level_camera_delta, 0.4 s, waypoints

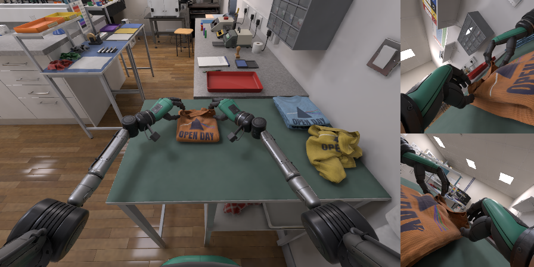R 59 454 561, -47 68 57, -43 -74 52, 25, tips 15 27 125, 21 67 125, 4 67 125, -12 67 121, -27 69 110. L -89 449 557, 51 67 54, -46 74 -49, 25, tips 15 -27 124, 21 -67 125, 4 -66 125, -12 -67 122, -28 -69 109. Base. Head 0 44. Camera 1393, 0 72 69, 100 0 0

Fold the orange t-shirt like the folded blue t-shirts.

R507488500500500500502t500499499i500500500m500501500r500500500l499501500 L492488500500500500502t500501500i500500500m500499500r500499500l500499500 B500500500
